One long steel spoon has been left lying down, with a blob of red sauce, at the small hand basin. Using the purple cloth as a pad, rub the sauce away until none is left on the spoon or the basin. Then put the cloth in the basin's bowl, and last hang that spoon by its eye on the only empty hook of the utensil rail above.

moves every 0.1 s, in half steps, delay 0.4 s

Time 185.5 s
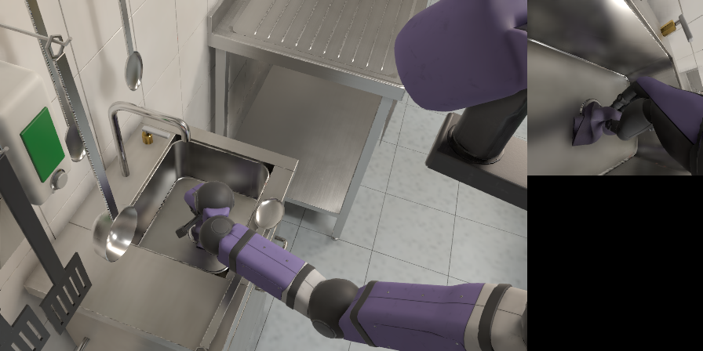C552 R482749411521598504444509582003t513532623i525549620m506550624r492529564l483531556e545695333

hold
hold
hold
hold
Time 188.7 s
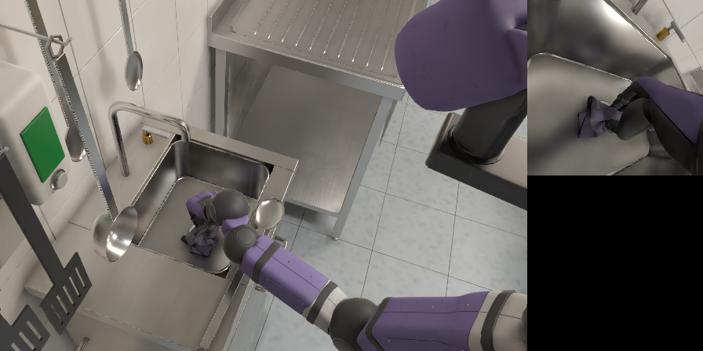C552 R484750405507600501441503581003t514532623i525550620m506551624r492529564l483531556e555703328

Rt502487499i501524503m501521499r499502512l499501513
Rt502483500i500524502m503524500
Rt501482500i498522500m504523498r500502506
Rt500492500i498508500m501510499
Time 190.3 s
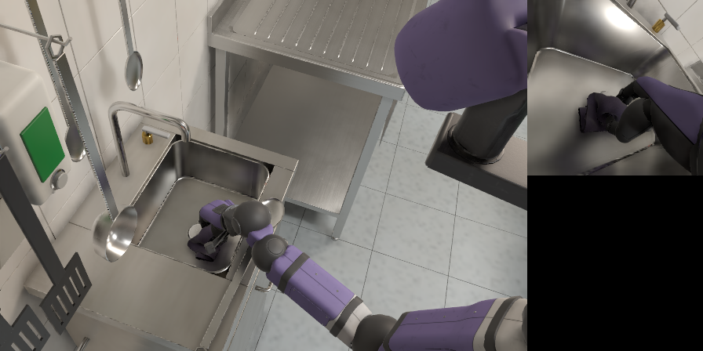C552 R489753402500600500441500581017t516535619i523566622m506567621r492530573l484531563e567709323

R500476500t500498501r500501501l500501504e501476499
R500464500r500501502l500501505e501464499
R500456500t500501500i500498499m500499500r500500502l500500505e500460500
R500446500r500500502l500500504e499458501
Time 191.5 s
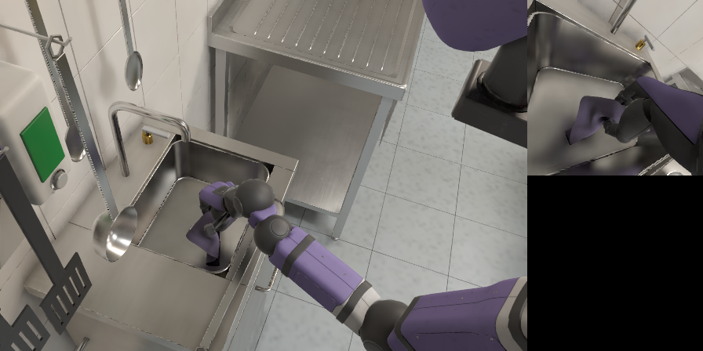C552 R489734402500600500441500581023t515528622i523565623m506567623r491530575l482531567e566694323

R500458500r500499500l500500501e500458500
R500460500e500458500
R500458500t500501500e500458500
R500458500e500458500
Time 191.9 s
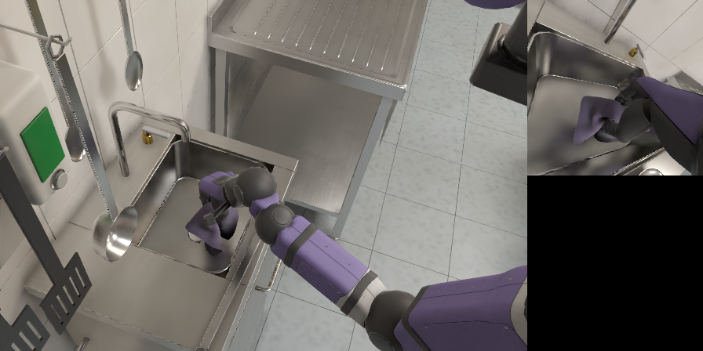C552 R489725402500600500441500581023t515529622i523565623m506567623r491531576l482532568e566685323

R500458500e500458500
R500458500i500499500l500501501e500458500
R500462500m500499500e500458500
R500470500e503458500
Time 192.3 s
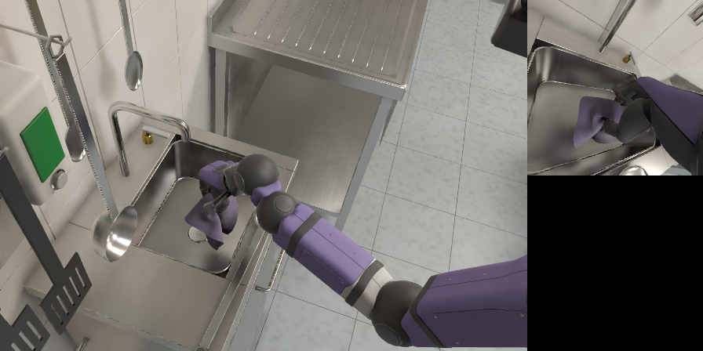C552 R489716402500600500441500581022t515529622i523565623m506566623r491530577l482531568e566676323

R500484500t500502500e503474500
hold
Ri500499500
Rm500499500
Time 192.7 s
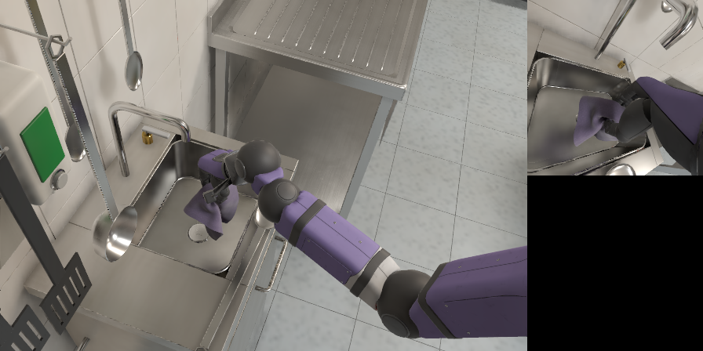C552 R489708402500600500441500581021t515529622i523564623m506566623r491530577l482532568e566667323

Ri500498500
hold
Rt500502499
hold
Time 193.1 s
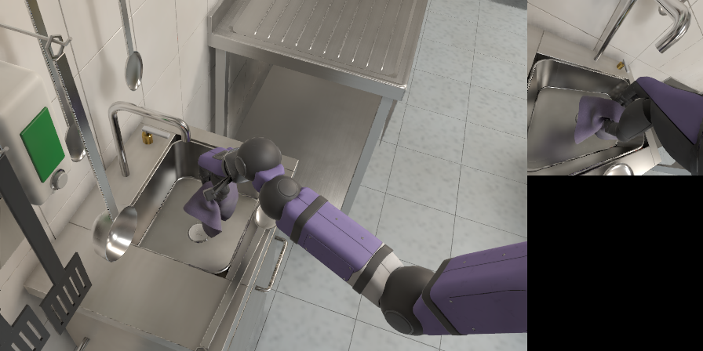C552 R489707402500600500441500581020t515529622i523564623m506566623r491530577l482532569e567663323

hold
hold
hold
hold
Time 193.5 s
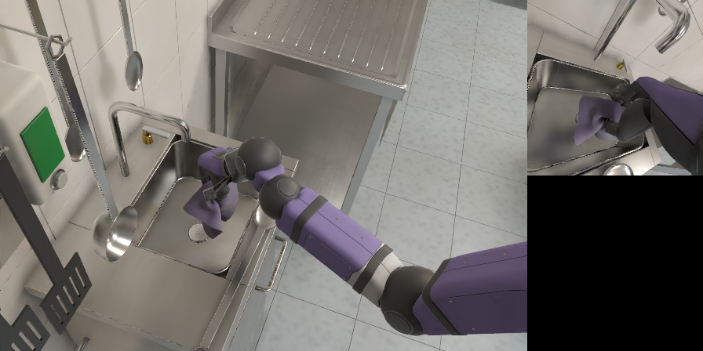C552 R489707402500600500441500581019t515530622i523563623m506565623r491530577l482532569e567663323

hold
hold
hold
hold
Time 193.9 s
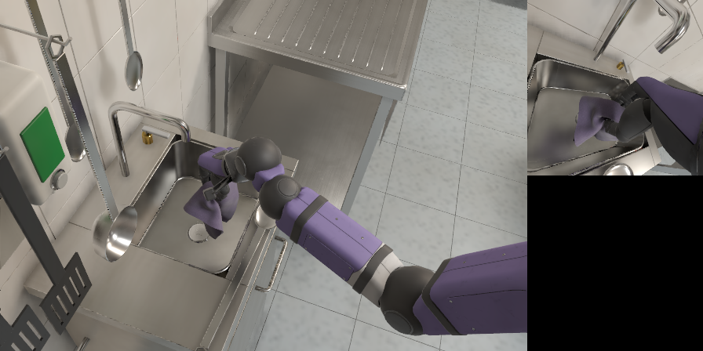C552 R489706402500600500441500581019t515530622i523563623m506565623r491530577l482532569e567663323

hold
hold
hold
hold
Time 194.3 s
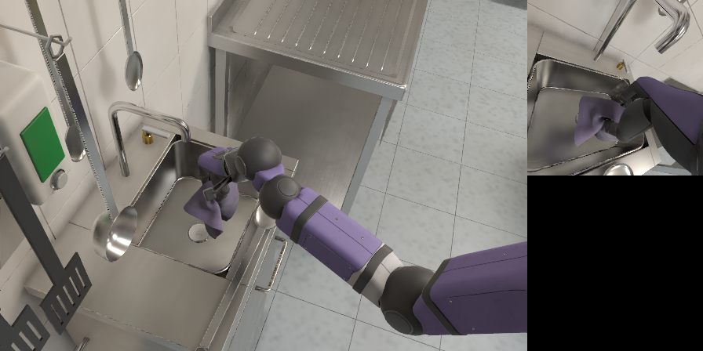C552 R489706402500600500441500581019t515530622i523563623m506565623r491530577l482532569e567663323

hold
hold
hold
hold
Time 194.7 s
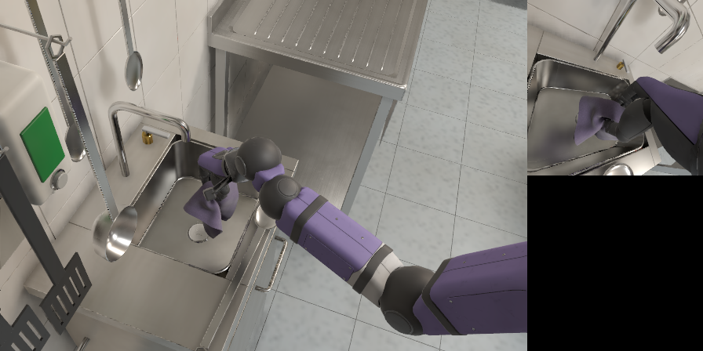C552 R489706402500600500441500581019t515530622i523563623m506565623r491530577l482532569e567663323

hold
hold
hold
hold
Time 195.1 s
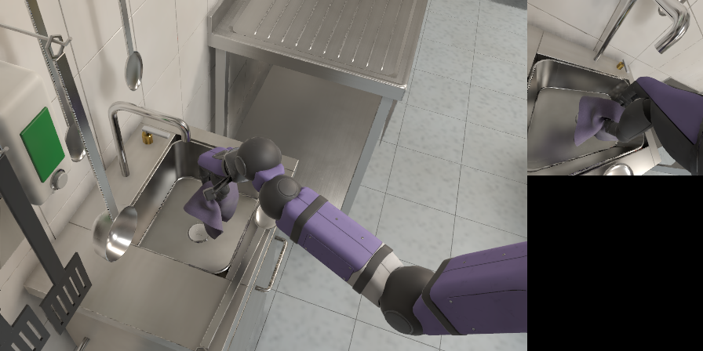C552 R489706402500600500441500581019t515530622i523563623m506565623r491530577l482532569e567663323

hold
hold
hold
hold
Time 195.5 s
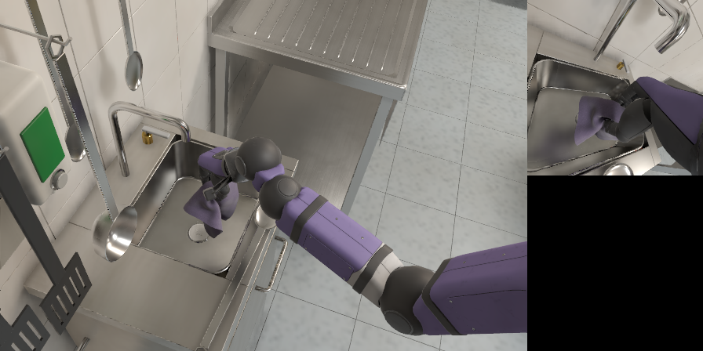C552 R489706402500600500441500581019t515530622i523563623m506565623r491530577l482532569e567663323

R497524500500494500500
R496554498500488500500t500506498i500497499m500497499r500500499
R494582497500480500500t501513496i499493498m500493498r500500497l501499498
R490596496499476501500t502519494i499490498m500490497r500499496l502499496
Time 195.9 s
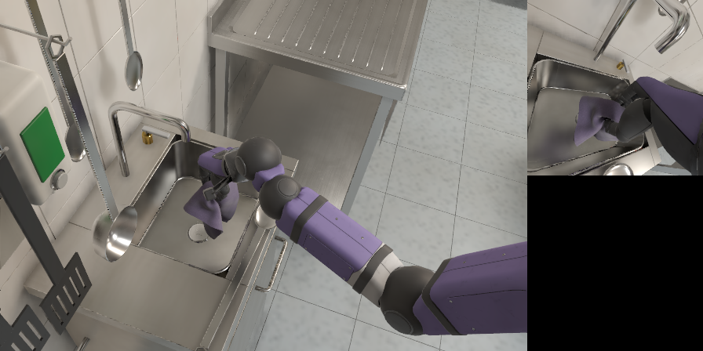C552 R489706402500600500441500581019t515530622i523563623m506565623r491530577l482532569e567663323

R492600497499474501500t502521492i498489497m500490496r500499496
R492596497499476501500t502518493r500499496l502500496
R492578497501480501500t501515494i499491497m500493497r500499496l501500496
R494554497501486501500t500511496i500493498m500496498r500499496
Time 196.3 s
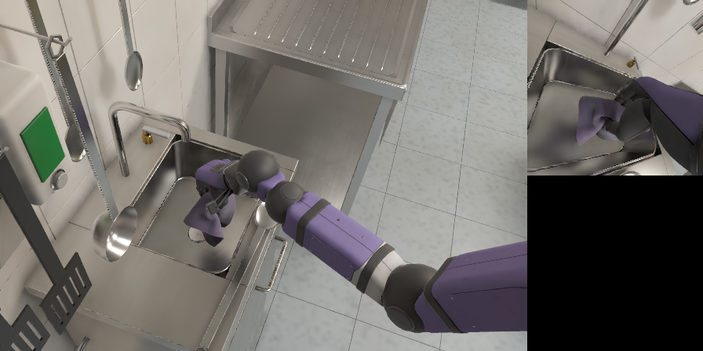C552 R488719402500600500432500574012t516534621i523561622m506562622r491530575l482532567e568663324

R499528499t499508497i500495499m500497499r500499496l500499496
Rt499506498i499496499m500498500r500499496l500500496
Rt499504499m500498500r500499496
Rt499503499i499496499m500499500r500500497l501500500
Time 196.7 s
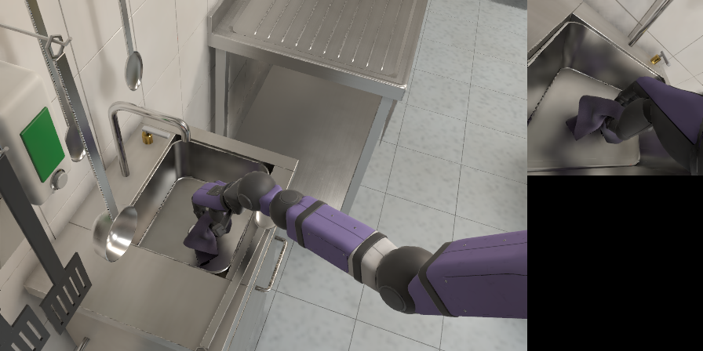C552 R486737401500600500422500562010t517536621i523561622m506560621r492529571l483531562e566661330

Rt499502500i500497500r500501499l501500503
Rt499502500i500498500m499500500r500502501l500500504
Rt498500500i501500500m500502500r500501501l500501505
Rt498486503i501514502m500516503r500500503l500501505
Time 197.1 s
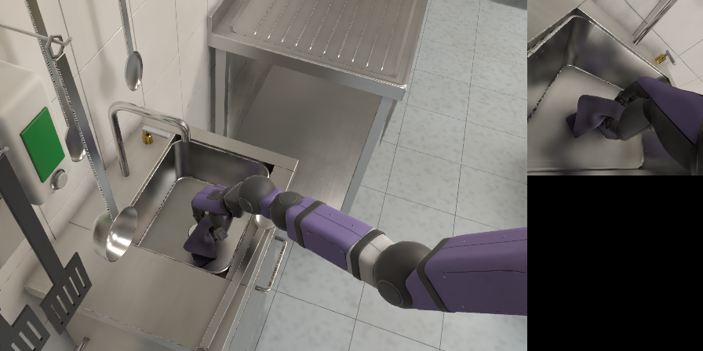C552 R486740401500600500421500561012t517534621i523562623m506561622r492528567l483531558e565660332

Rt498467502i500531499m501528503r499502505l500500504
Rt499461500i500534497m500533501r499502506l500499506
Rt500472498i499523497m500529498r499502505l500500506
Ri499514496m500517497
